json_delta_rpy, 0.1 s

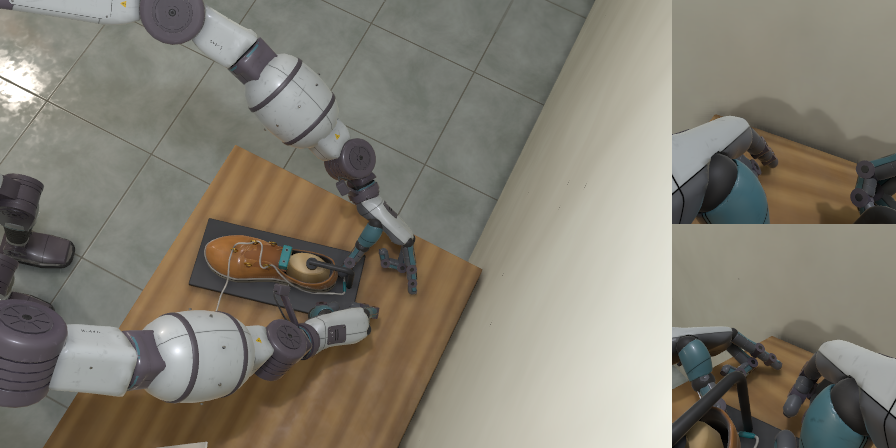R 953 -107 50, -4 50 -86, 99 13 3, 7, tips 24 39 133, 27 78 135, 9 54 93. L 1013 -28 26, -4 -82 -57, -100 4 1, 89, tips 24 18 149, 21 -129 153, 9 -54 93. Base. Camera 935 -516 1613, -2 35 -94, 98 19 5

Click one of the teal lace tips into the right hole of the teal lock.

{"left": {"grip": 0.73, "thumb": {"thumb_x": -0.4, "thumb_y": -2.2, "thumb_z": 1.6}}}
